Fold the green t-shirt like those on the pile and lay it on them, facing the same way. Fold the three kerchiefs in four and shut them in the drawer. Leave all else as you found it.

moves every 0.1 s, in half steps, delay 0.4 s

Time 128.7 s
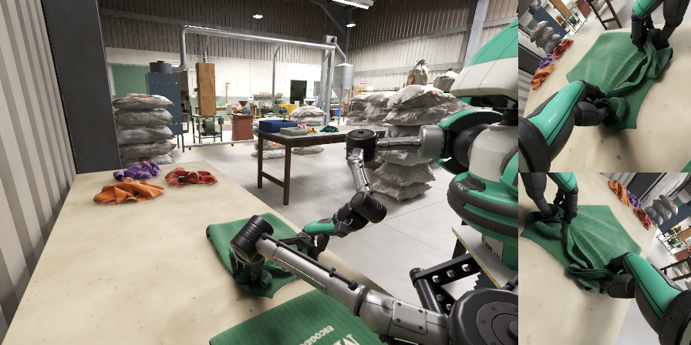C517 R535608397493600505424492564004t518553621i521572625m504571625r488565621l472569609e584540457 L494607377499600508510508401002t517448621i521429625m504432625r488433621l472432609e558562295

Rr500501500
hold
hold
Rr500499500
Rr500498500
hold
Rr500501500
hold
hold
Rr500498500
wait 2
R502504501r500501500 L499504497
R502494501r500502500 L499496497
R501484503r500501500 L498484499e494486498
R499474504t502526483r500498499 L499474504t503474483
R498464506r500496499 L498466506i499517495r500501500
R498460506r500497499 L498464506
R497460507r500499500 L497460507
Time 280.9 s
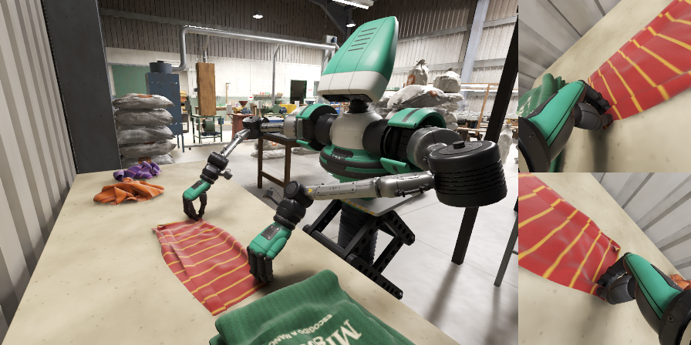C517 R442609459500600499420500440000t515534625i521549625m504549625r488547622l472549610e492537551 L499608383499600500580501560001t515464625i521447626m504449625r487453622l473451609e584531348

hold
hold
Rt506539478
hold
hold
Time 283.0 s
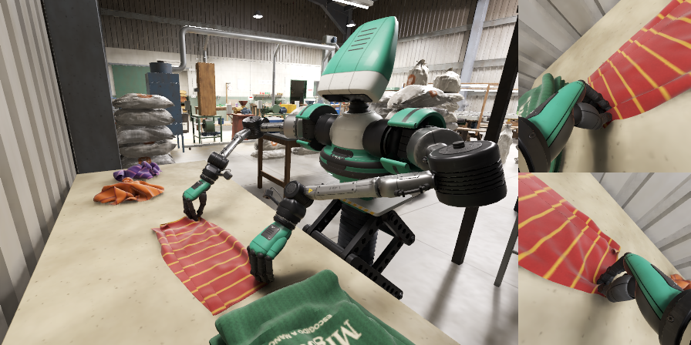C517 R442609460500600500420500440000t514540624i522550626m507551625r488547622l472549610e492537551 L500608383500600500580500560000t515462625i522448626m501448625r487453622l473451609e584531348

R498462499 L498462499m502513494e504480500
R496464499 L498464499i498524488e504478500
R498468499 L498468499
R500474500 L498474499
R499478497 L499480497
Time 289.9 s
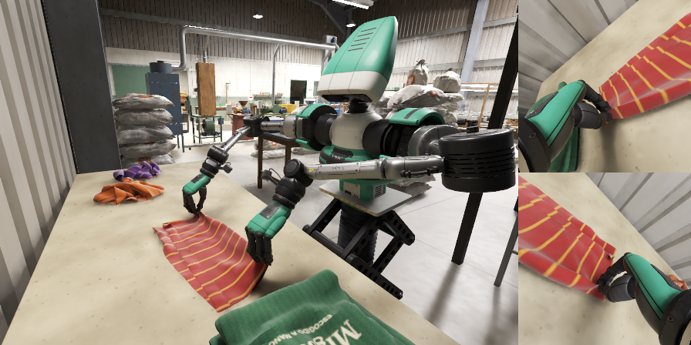C517 R442605460500600500420500440000t514540624i522550626m508551625r488547622l472549610e493535552 L498594382500600500580500560000t515461625i521448626m506448626r487453622l473451609e586525348

R500500500
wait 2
Rt506538479r500501500
Rt504524488i498489495m497497497r499509502l498508502
Rt501494499i499515501m498517501r498525503l498519503
Rt501468501i500536501m498535501r499535501l499535500
Rt501460501i499536499m499531500r500532499l501530498
Rt500469500i500523498m499518499r502518498
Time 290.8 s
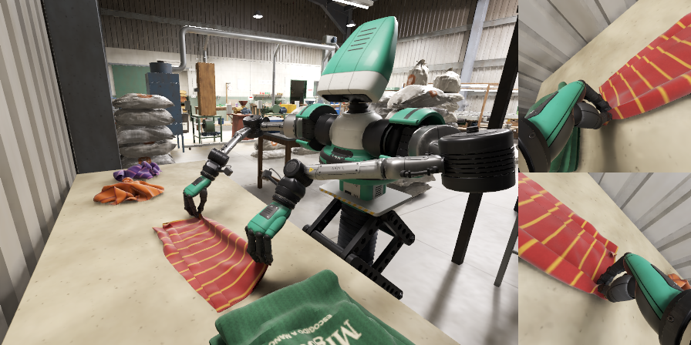C517 R442606460500600500420500440000t514540624i522551626m507551625r488547622l472549610e493536552 L498594382500600500580500560000t515461625i521448626m506448626r487453622l473451609e586525348

Rt500488499i500509498m499509499r501509498l502510497
hold
Rm500503500l501504499
hold
hold
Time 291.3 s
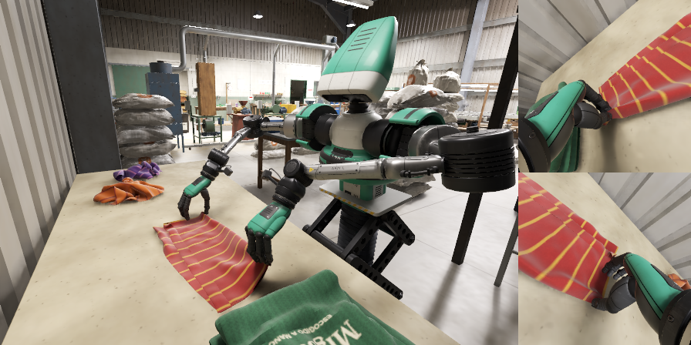C517 R442606460500600500420500440064t515507625i521587626m504585625r487586623l471586610e493536552 L498594382500600500580500560000t515461625i521448626m506448626r487453622l473451609e586525348

hold
hold
hold
hold
hold
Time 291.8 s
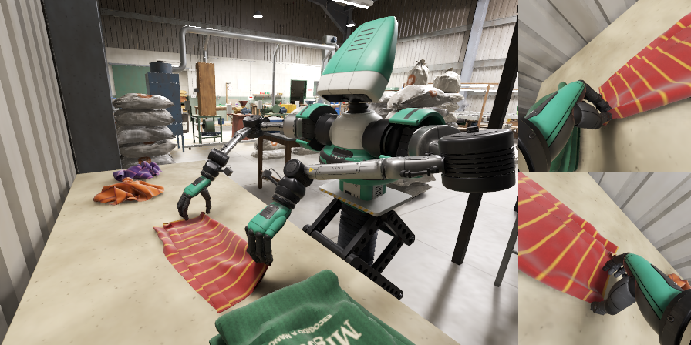C517 R442606460500600500420500440071t515504624i521589625m504589625r487590622l472592608e493536552 L498594382500600500580500560000t515461625i521448626m506448626r487453622l473451609e586525348

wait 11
R504496501
R507492505
R507488505
R507488505
R507490505
R507490505
hold
hold
hold
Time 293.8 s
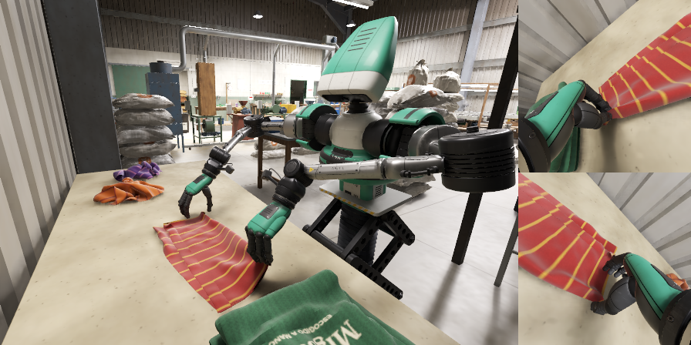C517 R444604461500600500420500440071t515504624i521589625m504589625r487590622l472592608e494535554 L499594382500600500580500560000t515461625i521448626m506448626r487453622l473451609e586525348

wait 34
R503504499
R503510497
R504516495
R504520495
R506522496
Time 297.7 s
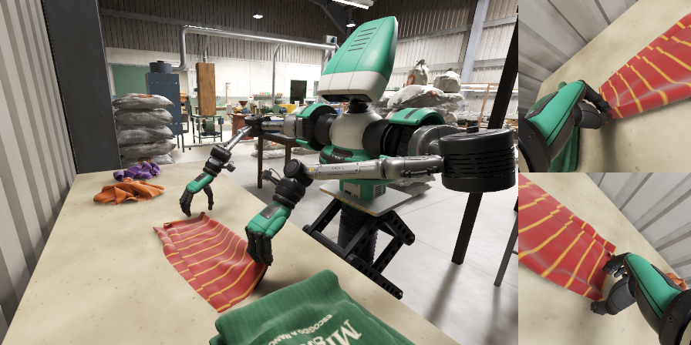C517 R445603462500600500420500440071t515504624i521589625m504589625r487590622l472592608e494535555 L498594382500600500580500560000t515461625i521448626m506448626r487453622l473451609e586525348

R506522496
R503518497
R503514497
hold
hold
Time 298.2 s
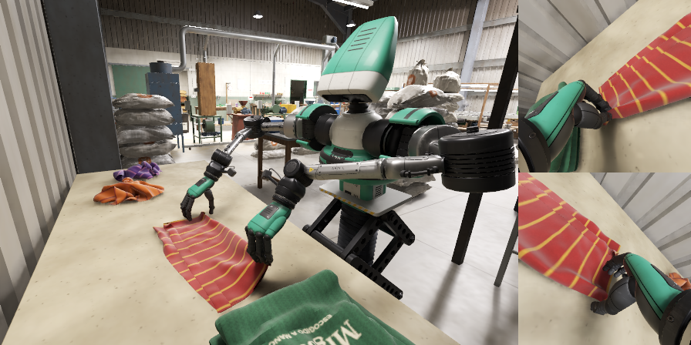C517 R446608461500600500420500440071t515504624i521589625m504589625r487590622l472592608e494537553 L498594382500600500580500560000t515461625i521448626m506448626r487453622l473451609e586525348

Rm500501501
hold
R504508501
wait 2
Rt501503500i500496500m501498500r500497500l500497501
Rt501505500i500494500m501495500r500495500l500495501
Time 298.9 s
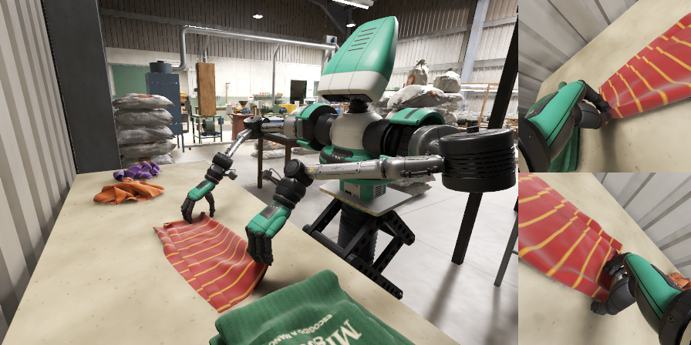C517 R446609460499600499420499440070t515504624i521589625m504589625r487590622l472592608e494537553 L499594382500600500580500560000t515461625i521448626m506448626r487453622l473451609e586525348

Ri500494500r500495500l500495501
Rt501506500i500494500m500495500r500495500l500496500
Rt501506500i500494500m500495500r500495500l500496500
Rt500506500i500494500r500495500l500496500
Rt500506500i500495500m500495501r500495500l500496500
Rt500506500i500495500m500496501r500495500l500496500
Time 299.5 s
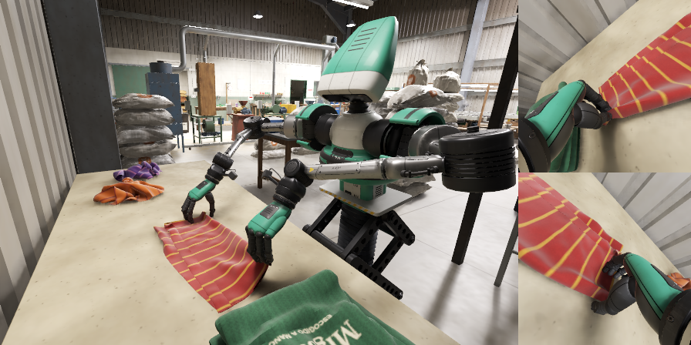C517 R446609460499600499420499440064t515506624i521584625m504586625r487585622l472586610e494537553 L499594382500600500580500560000t515461625i521448626m506448626r487453622l473451609e586525348

Rt500506500i500495500m500496500r500495500
Rt500506500i500495500m500495500r500495500l500496500
Ri500495500r500495500l500496500
Rt501505500m500496500r500495500
Rt501505500i500496500m500496500r500495500l500496500
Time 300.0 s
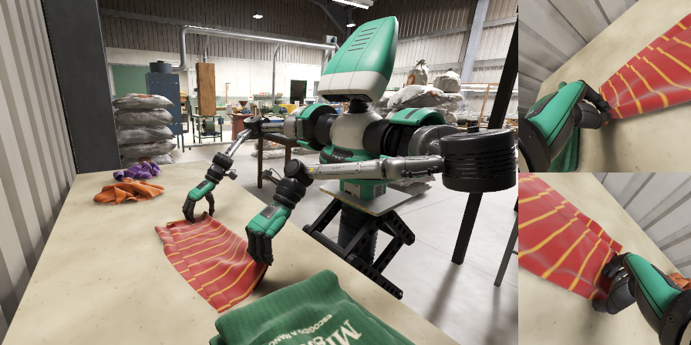C517 R446609460499600499420499440053t515511624i521578625m504580625r487577622l472580610e494537553 L499594382500600500580500560000t515461625i521448626m506448626r487453622l473451609e586525348

Rt501505500i500495500m500496500r500495500l500496500
Rt500506500m500496500r500495500l500496500
Ri500495500m500496501r500495500l500495500
Rt500506500i500495500m500496501r500495500l500495500
Ri500495500m500496500r500495500l500495500
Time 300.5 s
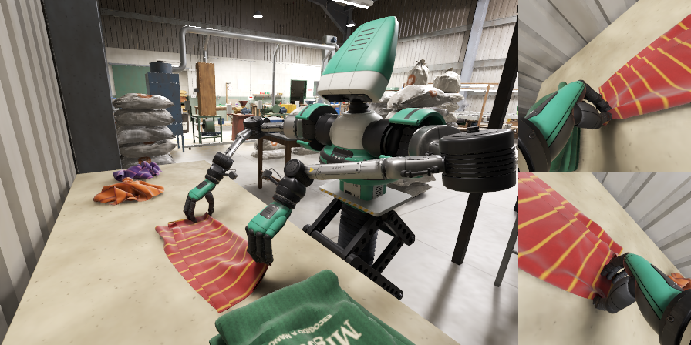C517 R446609460500600499420499440044t515515624i521573625m504574625r487569622l472574610e494537553 L499594382500600500580500560000t515461625i521448626m506448626r487453622l473451609e586525348

Rt500505500i500495500m500495500r500495500l500494500
Rt500506500i500495500m500495500r500495500l500494500
Rt500506500i500495500m500496500r500494500l501494500
Rt500507500i500494500m500495500r500494500l501494500
Rt500507500i500494500m500496500r500494500l500494500
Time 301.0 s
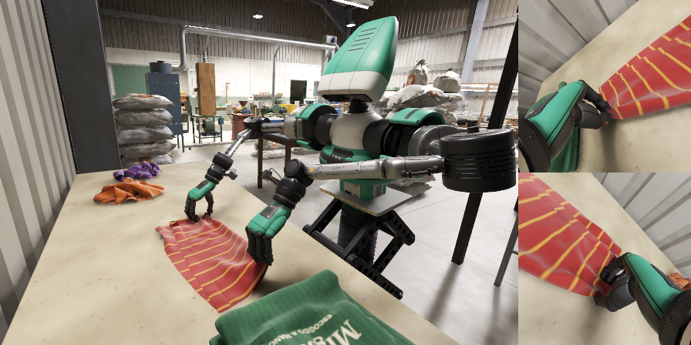C517 R446609460500600499420499440033t515520624i521567625m504568625r487561622l472567610e494537553 L499594382500600500580500560000t515461625i521448626m506448626r487453622l473451609e586525348

Rt500508500i500494500m500496501r500494500l500494500
Rt500509499i500494499m500496500r500494500l500494500
Rt500509499i500493499m500495500r500495499l500494500
Rt501510499i500494500m500495500l500495499
Ri500495500m500495500
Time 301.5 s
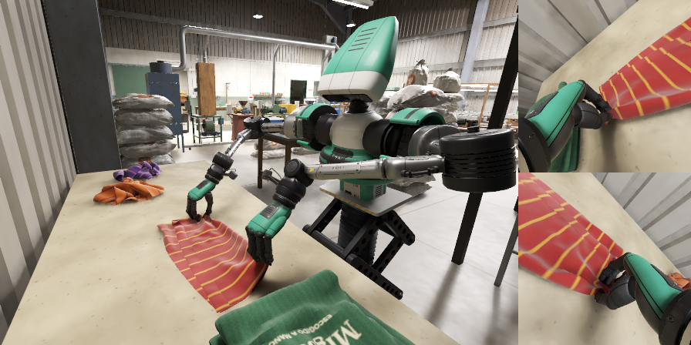C517 R446609460500600499420499440021t515525625i521560626m504560625r487553622l472557610e494537553 L499594382500600500580500560000t515461625i521448626m506448626r487453622l473451609e586525348

Rt501510499i500494499m500495500
Rt500508499i500494499m500495500
Rt500504499m500495500
Rt500506499i499498500
Rt502521494i498491497m500496498
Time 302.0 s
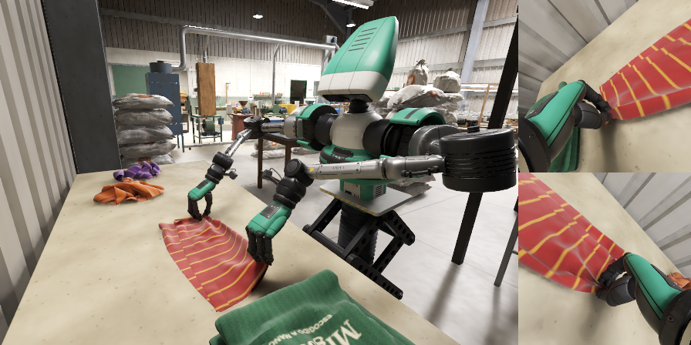C517 R446609460500600499420500440007t515531625i522553626m504554625r487547621l472549609e493537553 L499594382500600500580500560000t515461625i521448626m506448626r487453622l473451609e586525348

Rt504535486i498484493m501493496
Rt506545477i497478489m501489493
Ri499478489
hold
hold
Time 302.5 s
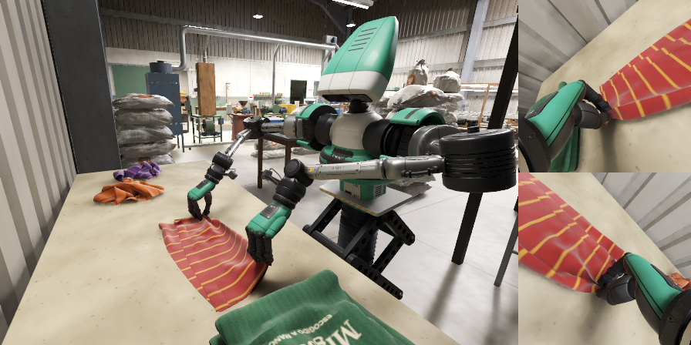C517 R446609460500600499420499440003t514532625i521550626m504550626r487547621l472549609e493537553 L499594382500600500580500560000t515461625i521448626m506448626r487453622l473451609e586525348

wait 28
R501504503
R500496504
R499482504
R497470503
R497460501
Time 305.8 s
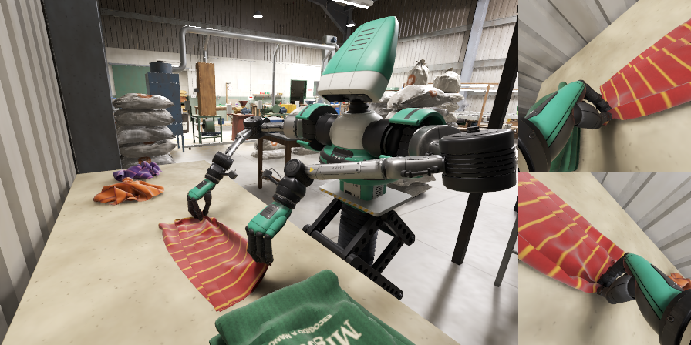C517 R446609460500600499420499440001t514535625i521550626m504551626r487549622l472549609e494537553 L499594382500600500580500560000t515461625i521448626m506448626r487453622l473451609e586525348

R496456500e501482503
R496460500e501480503
R497466501
R497472501
R497478501
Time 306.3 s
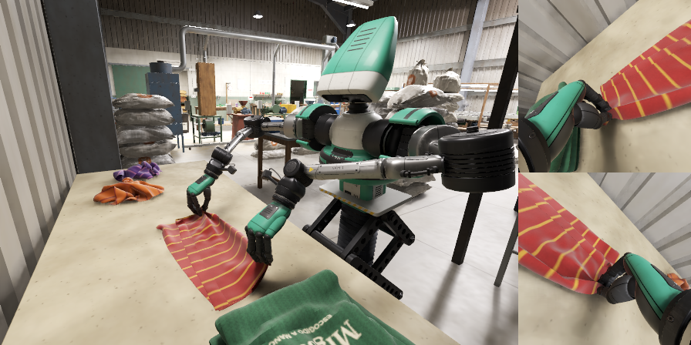C517 R446602460500600500420500440000t514535625i521551626m504551626r487549622l472549609e494535554 L499594382500600500580500560000t515461625i521448626m506448626r487453622l473451609e586525348

hold
R500496500
hold
hold
hold
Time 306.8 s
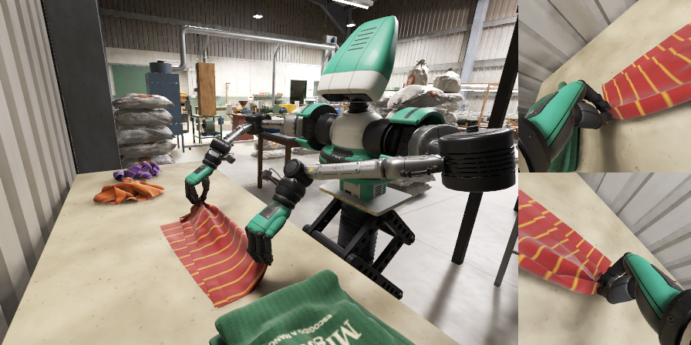C517 R445594461500600500420500440000t514535625i521551626m504551626r487549622l472549609e495532555 L498594382500600500580500560000t515461625i521448626m506448626r487453622l473451609e586525348

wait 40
R498488499499500502500 L497488497499500502500
R497474497499500504500 L492474493497502503500
R496460494496502505500 L489460489496502505500
R492452493495504507500 L486452486495502507500
R489444489495504507500 L481444482495504507500
R486442486495504509500 L476442478495504509500
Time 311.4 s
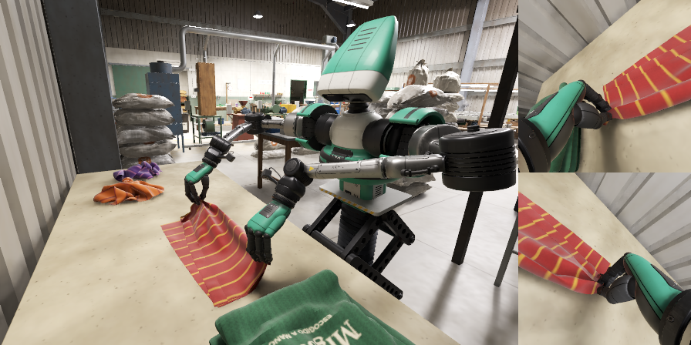C517 R444592460499600499420498440000t514535625i521551626m504551626r487549622l472549609e495532555 L498592381499600499580502560000t515461625i521448626m506448626r487453622l473451609e586524348

R484442485495504509500 L474442477495504509500
R482444485493504508500 L474444477493504508500e504480501
R480446484493504508500e493482489 L471448476493504508500e500478504
R479450483495504509500 L469450475495504509500
R476446480495504509500 L467448475495504509500
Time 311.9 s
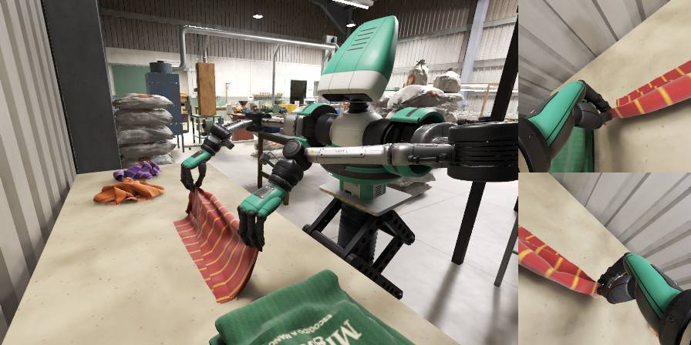C517 R441577457492599495418490443000t514536625i521551626m504551626r487549622l472549609e494529554 L492577376492599495582510557000t515461625i521448626m506448626r487453622l473451609e589520348

R474450479495504509500t506541478 L466450472495504509500
R471450476495504509500 L461450472495504509500
R467452475495504509500 L459452472495504509500
R465454474495504509500 L456456468495504509500
R463460473495504509500 L457458467495504509500e486488508
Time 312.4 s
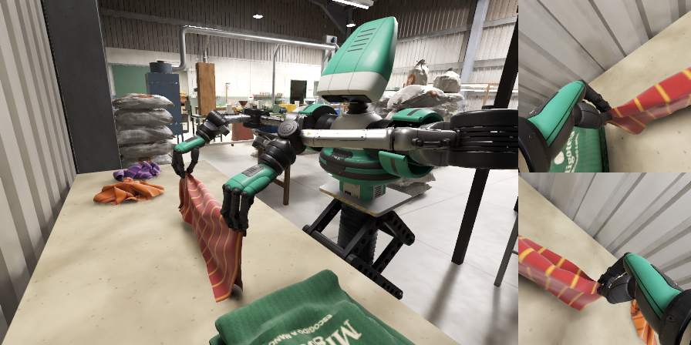C517 R434563452484598489417480447000t514536625i521551626m504551626r487549622l472549609e492525550 L483563369484598490583519553000t515461625i521448626m506448626r487453622l473451609e588516349

R464464471495504509500 L457464467495504509500e486488508
R462468471495504509500 L454468468494502511500e477496509
R460472470496502509500 L453476467495502509500e472498511
R458478471497502507500 L451480464497504507500e474496512
R454482470496504505500 L451480464497504507500e472500511
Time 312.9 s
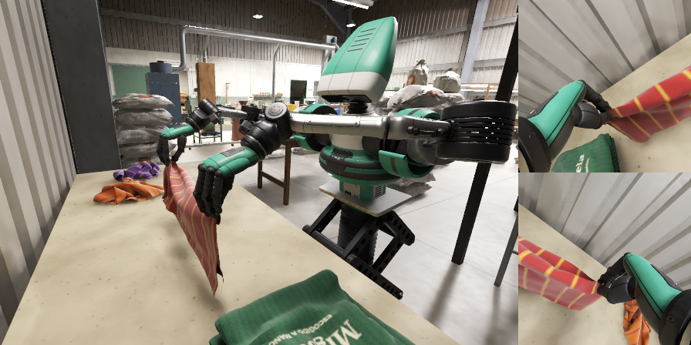C517 R424552444476596486417472451000t514536625i521551626m504551626r487549622l472549609e488523542 L470552360476596486583528548000t515461625i521448626m506448626r487453622l473451609e584514351

R453482467496504505500 L450482464497502507500
R454486468497504507500 L451486464496502505500
R458490471 L456492468496502505500
R464494476499502504500 L464494476498502506500
R473496481497502503500 L475498482
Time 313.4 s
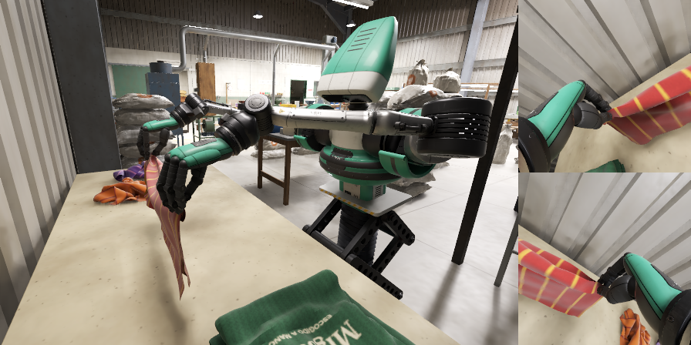C517 R411546436471594483418466455000t514536625i521551626m504551626r487549622l472549609e485521530 L456546351470594484582534545000t515461625i521448626m506448626r487453622l473451609e576513354

R486498491 L486496491
R496498499499500502500
hold
R502498501499500502500 L502500501499500502500
hold
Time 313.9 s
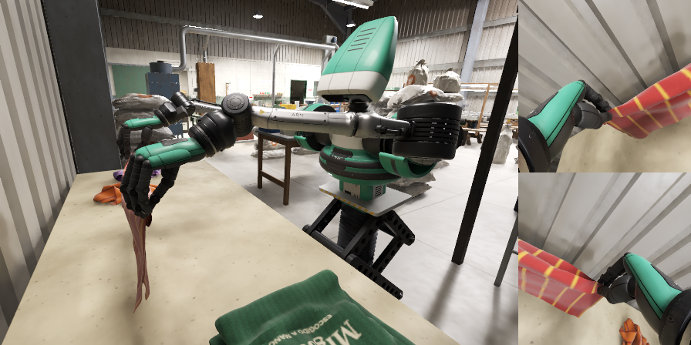C517 R402544430468593482418463456000t514536625i521551626m504551626r487549622l472549609e484521521 L448544345467593483582537544000t515461625i521448626m506448626r487453622l473451609e569515358

hold
hold
hold
hold
hold
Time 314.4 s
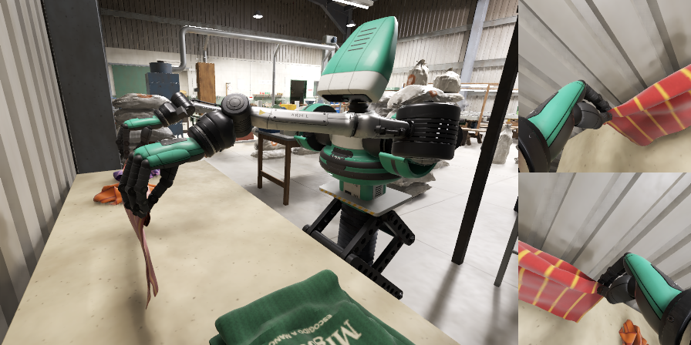C517 R402544430467593482418462456000t514536625i521551626m504551626r487549622l472549609e484521521 L448544345467593482582538544000t515461625i521448626m506448626r487453622l473451609e569515358

hold
hold
hold
hold
hold
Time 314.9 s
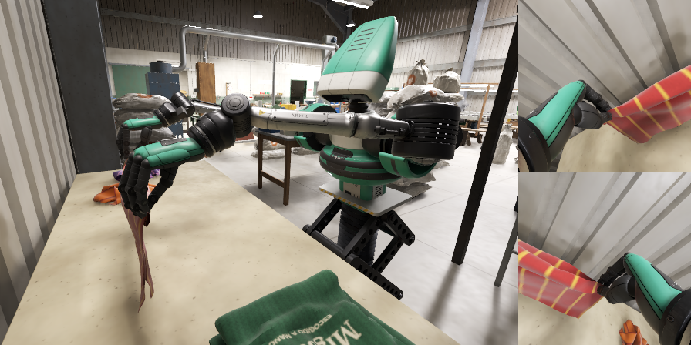C517 R402544430467593482418462456000t514536625i521551626m504551626r487549622l472549609e484521521 L448544345467593482582538544000t515461625i521448626m506448626r487453622l473451609e569515358

hold
hold
hold
hold
hold
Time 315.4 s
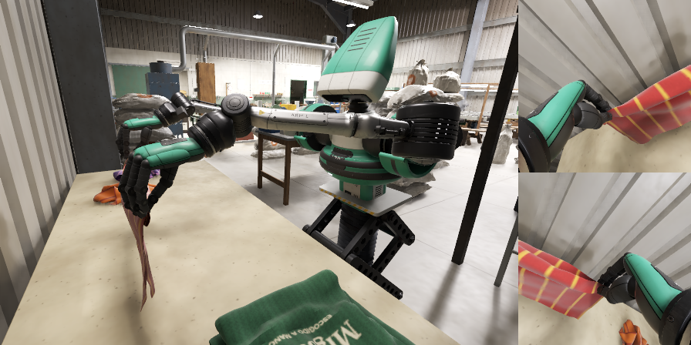C517 R402544430467593482418462456000t514536625i521551626m504551626r487549622l472549609e484521521 L448544345467593482582538544000t515461625i521448626m506448626r487453622l473451609e569515358

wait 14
R505508504 L506508502
R511518506501500498500e500498511 L509518504501500498500
R514526508 L514526508
R517530511501500498500 L520532510501500498500e517502489
R523538513501500496500 L525536514501500498500
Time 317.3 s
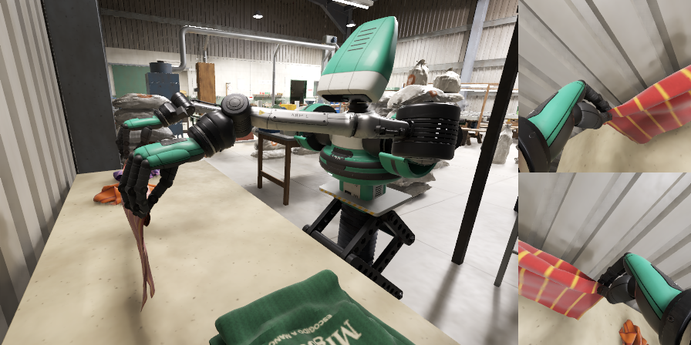C517 R403544430467593482418462456000t514536625i521551626m504551626r487549622l472549609e484521521 L448544345467593482582538544000t515461625i521448626m506448626r487453622l473451609e569515357

R528540515501500496500 L526538516501500496500
R530538518503500497500 L528540515501500496500
R530536518503500497500 L530534516501500496500
R532532517502500494500 L532530517504500495500
R534530517503500493500 L534528517505500493500
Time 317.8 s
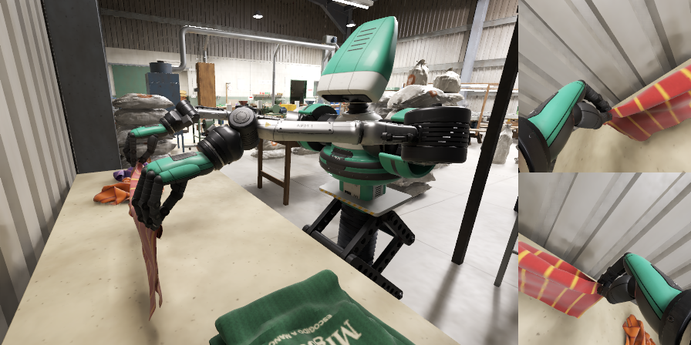C517 R408553432469593483417464456000t514536625i521551626m504551626r487549622l472549609e484524527 L453553348468593483582536544000t515461625i521448626m506448626r487453622l473451609e574517354

R535526520505500493500 L537526521505500493500
R537526521505500493500 L539526521503500493500e525498490
R539524521503500493500 L539524521503500493500
R541524522503500493500e509496527 L541524522503500493500
R541522522505500493500e509498527 L541522522505500493500
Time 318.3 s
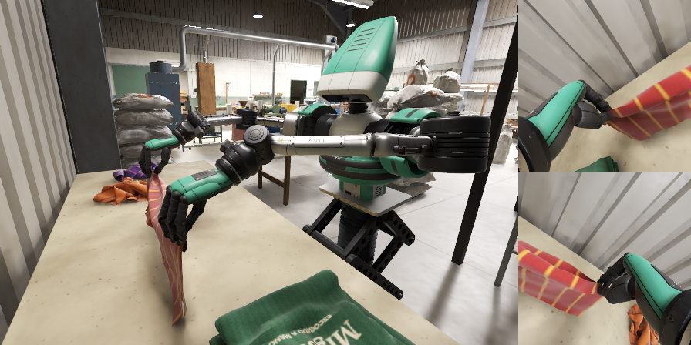C517 R416562437473595485416469455000t514536625i521551626m504551626r487549622l472549609e486526534 L461562352473595486584531545000t515461625i521448626m506448626r487453622l473451609e580520351

R543522523505500493500e509502527 L541522522505502493500
R543526523504500491500 L541524522504500491500
R540522519504500491500 L541522522503500493500
R539526521505500493500 L541524522505500493500
R539526521505500493500 L539526521505500491500
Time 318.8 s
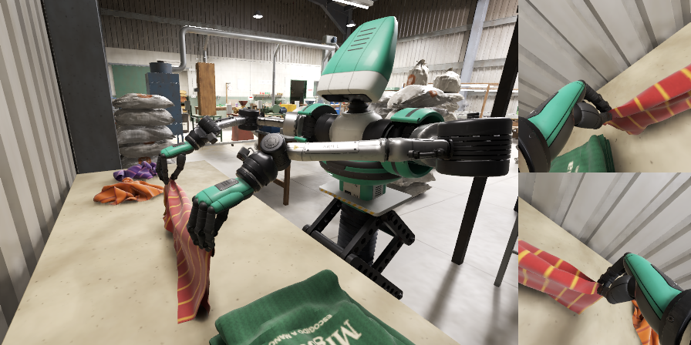C517 R428569443478597489414476454000t514536625i521551626m504551626r487549622l472549609e488527542 L473569358478597489586524546000t515461625i521448626m506448626r487453622l473451609e586521348

R537528521505500491500 L537528521505500491500e514502497
R535530520506500489500 L535530520505500491500e514502497
R534530517504500489500 L533530519504500489500e510504497
R534530517504500491500 L536532518504500489500e511502498
R535532520505500491500 L536532518505500491500e514508497
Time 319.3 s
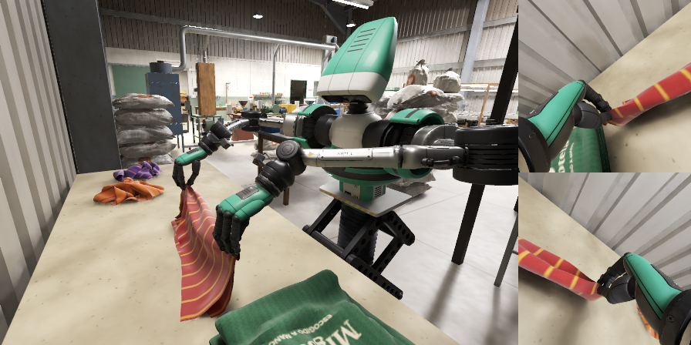C517 R438575448484598492413482454000t514536625i521551626m504551626r487549622l472549609e490529547 L483575364485598492587518546000t515461625i521448626m506448626r487453622l473451609e591522347

R535530520505500491500 L535530520505500491500e514506497
R537534521506500489500 L535534520506500489500
R534528517506500489500 L533526519505500491500
R539532521507500488500 L539532521504502489500
R541526522506500489500 L541528522504502489500
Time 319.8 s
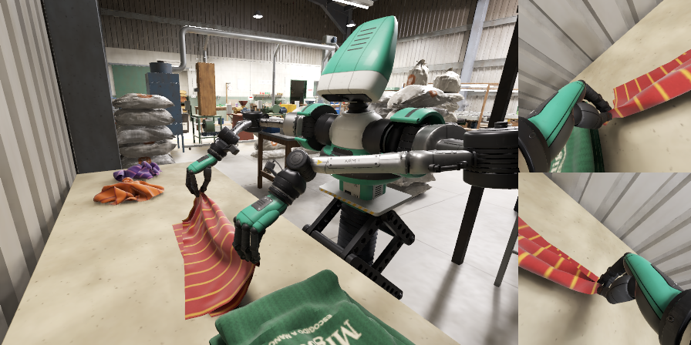C517 R447583454493600496412492453000t514536625i521551626m504551626r487549622l472549609e492530551 L493584369493600496588508547000t515461625i521448626m506448626r487453622l473451609e595523346

R545526523506500489500 L545526523507500488500
R545526523505500487500 L546524524507500488500
R537526521505500487500 L537526521507500488500
R527530514506500489500 L527530514506500489500
R512536507505500493500 L512534507505500493500
